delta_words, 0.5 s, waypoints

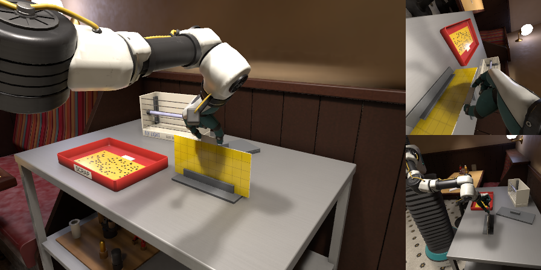R 9 232 665, 31 86 41, -79 -1 61, 30, tips 15 15 124, 15 76 126, 6 44 69, -10 41 62, -21 39 56. Base. Camera 367, -1 32 95, 100 2 0

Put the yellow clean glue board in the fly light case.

R left 11 up 54 away 25 cw 1 close 15t501505499i501496499m500500500r500500500l501499501 B500500500
